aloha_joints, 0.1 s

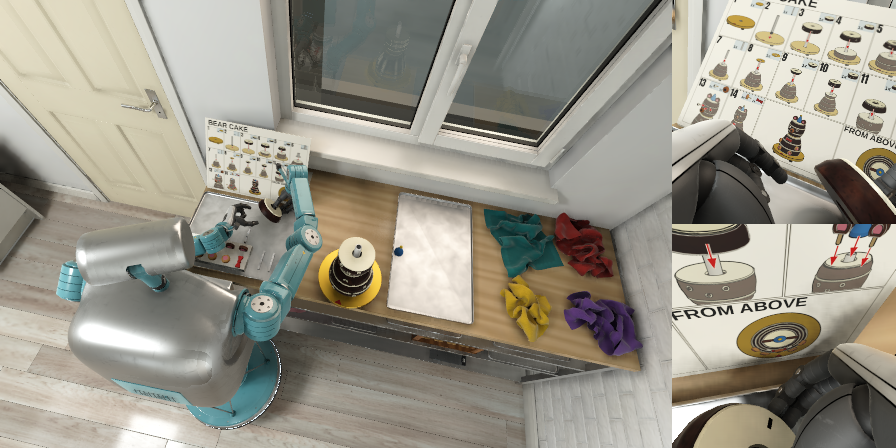R joints 75 13 -53 45 64 -96 76, 587 -125 41, -47 61 -64, 39 -51 -77, 28, tips 16 24 124, 24 67 125, 6 67 125. L joints 38 12 -63 110 -20 -78 124, 519 -37 69, 49 -63 -60, -79 -62 0, 40, tips 15 -10 124, 15 -84 125, 6 -44 74. Torso joints 259. Base. Camera -124 -408 1263, 49 3 -87, 18 -98 7
[0.665, 0.209, -1.093, 1.922, -0.351, -1.358, 2.165, 0.41, 0.015, -0.010, 0.124, 0.015, -0.084, 0.125, 0.006, -0.044, 0.074, 1.318, 0.227, -0.928, 0.777, 1.124, -1.676, 1.326, 0.29, 0.016, 0.024, 0.124, 0.024, 0.067, 0.125, 0.006, 0.067, 0.125, 0.259, 0.000, 0.000, 0.000]

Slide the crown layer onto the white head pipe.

[0.672, 0.201, -1.092, 1.916, -0.344, -1.368, 2.155, 0.42, 0.015, -0.009, 0.124, 0.015, -0.085, 0.125, 0.006, -0.043, 0.074, 1.314, 0.218, -0.926, 0.750, 1.131, -1.669, 1.307, 0.14, 0.016, 0.032, 0.122, 0.024, 0.067, 0.125, 0.006, 0.066, 0.124, 0.258, 0.000, 0.000, 0.000]
